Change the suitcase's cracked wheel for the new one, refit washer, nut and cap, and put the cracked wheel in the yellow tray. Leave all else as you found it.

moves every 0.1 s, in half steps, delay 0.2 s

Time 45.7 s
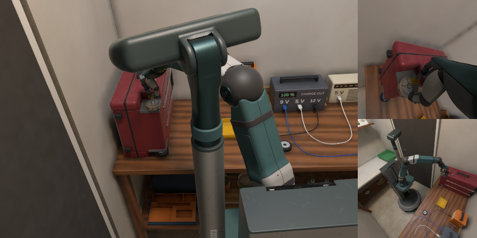C538 R460659493503600496443505582011t517529607i518564608m507544567e529598401

R449496570
R449500570
R455504564
R465508550
R474512538
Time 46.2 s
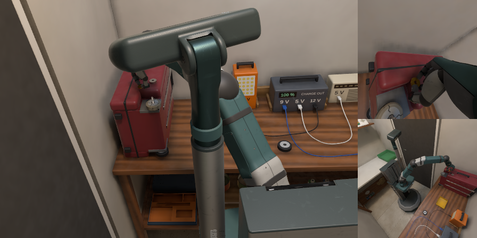C538 R448658510504600495443506582011t517528607i518564608m507545565e518610416

R485514521
R495516508
R500516500
R500514500
R500510500
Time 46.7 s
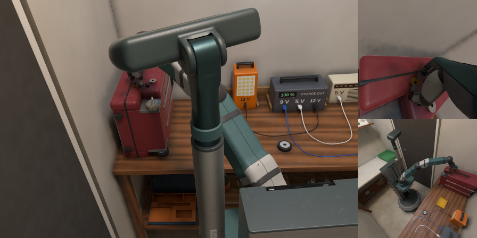C538 R443662516503600495443506582011t517528607i518564608m507545565e511621425

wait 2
Ri500497499
Rt500501500i500499500
Rt500499500i500501500
Rt500497500i500503500
Rt499494501i499505500
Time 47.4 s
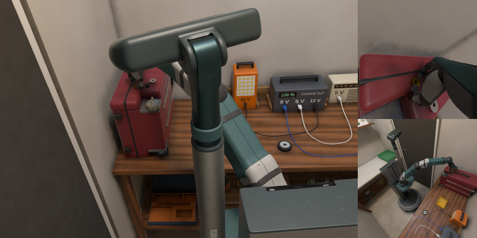C538 R443663516503600496443505582011t517528607i518564608m507545565e512620425

Rt499492500i499509500m500499504
Ri499510500m500499505
Rt500497499i499508500m500499507
R500498500t500500499i499506500m500500505
R500486500503500501500m500500504
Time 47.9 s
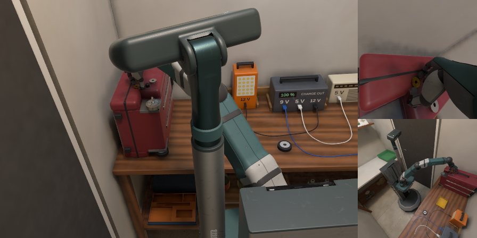C538 R443663516503600496443505582023t516520607i517572607m507544568e512620425

R500470500504500502500i500499500
R502456499505500504500i500497500
R502452499505500504500
R502466499504500502500i500498500
hold
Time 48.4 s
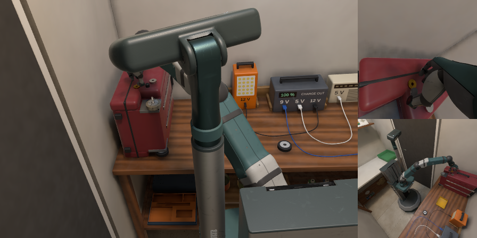C538 R443658516501600498443502582025t516520606i516576607m507544574e512619424

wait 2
R500500500
Rt501498503i500502505m499500503
Rt502491512i501512514m499504520
Rt501480517i501524517m498521541
Rt501472513i506527511m500553546
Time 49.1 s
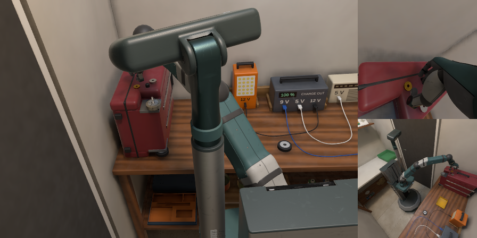C538 R443653516500600500443500582024t516520607i516574608m506544575e513618423

Rt500476506m500554531
Rt498487500i506508499m502542510
Rt497495499m501520500
hold
hold
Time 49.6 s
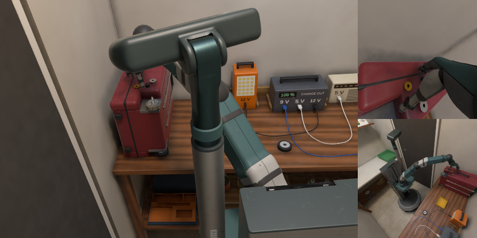C538 R443653516500600500443500582096t518489623i522605624m505598626e513618423

R506496491t500504501i500497501m501497500
R513492480t500516501i500488501m501488500
R524492466m500488500
R530496458t500512500i500491499m500488500
R539496445t500504500i500492499m500494500
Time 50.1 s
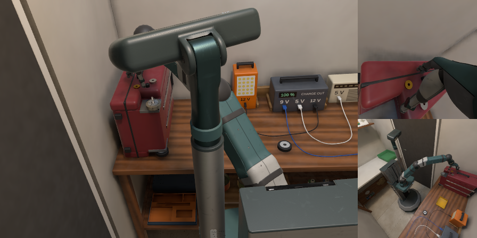C538 R445653514500600500443500582093t515493624i523600626m507602625e514615421

R543496437500500500500t500503500i500497500m500495500
R543496437i500496500m500495500
R539496442t500506500i501500500m500499500
R531500452t500501500i500498500m500497500
R524504464t500504500
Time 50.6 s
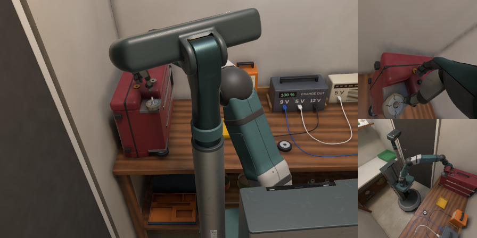C538 R455652500500600501443499582068t515506624i523588626m506589625e525601405

R515510479t500499500i500499500
R506510491
R503506498t500498500
R502502499
hold
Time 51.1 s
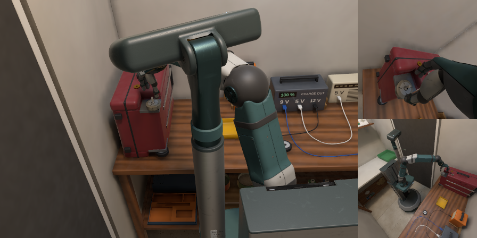C538 R461653491500600500443500582063t515509624i524586625m506586625e531597397

hold
hold
R500514500
R500528500
R500536500
R500538500
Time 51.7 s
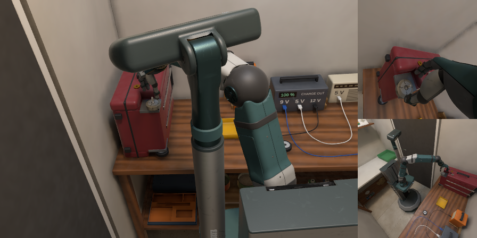C538 R461655491500600500443500582064t515508624i524586625m506586625e531597397

R500532500
R500524500
R500518500
R502516499
R502514499
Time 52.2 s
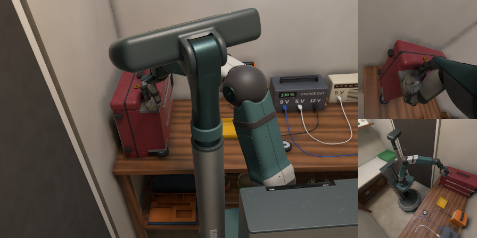C538 R461663491500600500443500582064t515508624i524586625m506586625e530597398

R500512500
hold
hold
hold
Rt500505500i500495500m500495500
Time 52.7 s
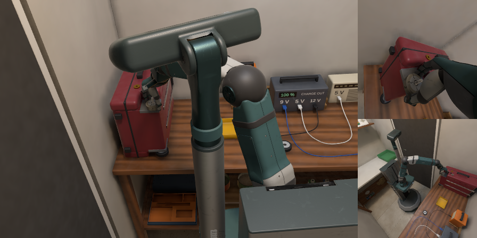C538 R461667491500600500443500582064t515508624i524586625m506586625e530597399

hold
Ri500495500m500495500
Rt500504500i500495500m500495500
Rt500504500i500495500m500499500
Rt499500500i500499500
Rt500512499i499495500m500494499
Rt502525495i499489498m500488497
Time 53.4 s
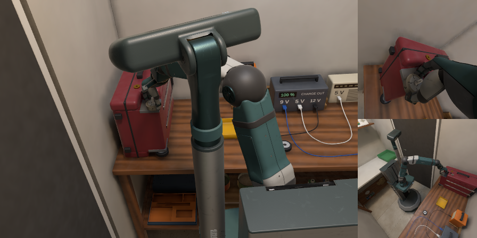C538 R461667491500600500443500582054t515512625i524580626m506582625e530597399

Rt503533492i499484497m499484496
hold
R500494500t502533492i498482497m499481496
R500482500m500481495
R500472500
R500468500m500482495
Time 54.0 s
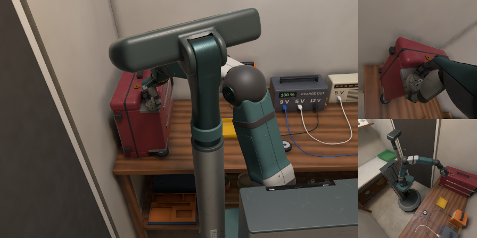C538 R461666491500600500443500582050t515515624i524579625m506580625e530597398

R502470499
R500470500
R500470500
R500470500
R504470500
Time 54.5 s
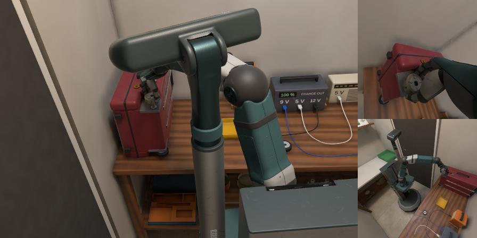C538 R461658491500600500443500582050t515515625i524579625m506580625e531597397

R510470501504502502500
R525478506509504506500
R547488508515508509500
R568502511520512513500
R585512515526516515500
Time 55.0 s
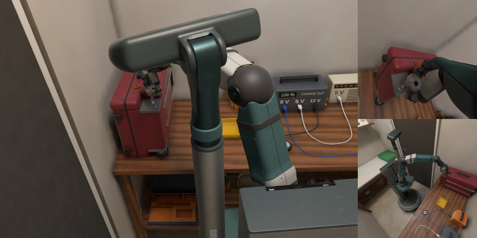C538 R464651492497600505445495583050t515515625i524579625m506580625e533596395

R594524519527518514500
R601534522527520514500
R599546526526520512500
R591556528528520511500
R584566532527518509500
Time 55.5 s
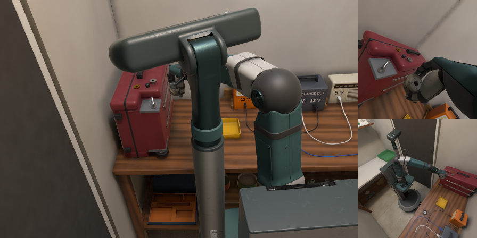C538 R487657498486595529461468586050t515515625i524579625m506580625e543592383

R578574534529516508500
R572582535519516504500
R565584537500514500500
R560584540485514495500
R555584543477512493500
